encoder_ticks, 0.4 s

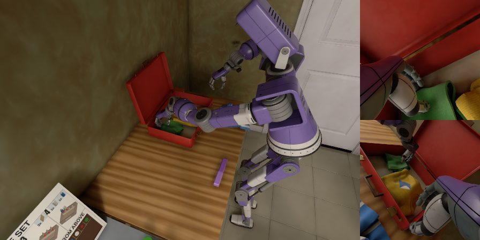R joints 29 94 -30 138 56 -41 37, 361 -264 203, -1 0 -100, 92 40 -1, 37, tips 15 21 124, 21 72 125, 4 73 125, -12 73 121. L joints 78 4 -75 48 30 -58 60, 635 13 44, -5 -1 -100, -99 -10 5, 33, tips 16 -23 124, 21 -71 125, 4 -70 125, -12 -68 122. Torso joints 484. Base. Camera 148 926 1009, 28 -68 -67, -94 -35 -3
2382,3121,1702,3616,2684,1578,2466,37,15,21,124,21,72,125,4,73,125,-12,73,121,2938,2097,1191,2590,2384,1393,2735,33,16,-23,124,21,-71,125,4,-70,125,-12,-68,122,484,0,0,2048

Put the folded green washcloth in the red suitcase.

2382,3120,1702,3617,2683,1577,2467,37,15,21,124,21,73,125,4,73,125,-12,73,121,2944,2127,1197,2663,2384,1347,2747,31,15,-24,124,21,-70,125,4,-70,125,-13,-70,122,484,0,0,2048
